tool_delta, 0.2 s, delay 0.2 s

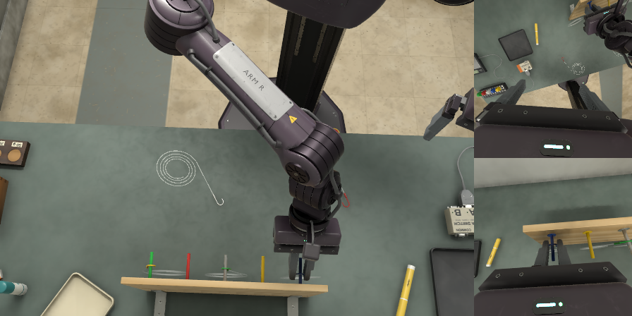R 116 829 77, -4 81 -58, -100 -2 4, 16. L 330 560 220, 0 100 0, -90 0 43, 110. Camera 1028, 0 94 34, 100 0 0

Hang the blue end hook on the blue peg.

R500500500500500500520 L500500500
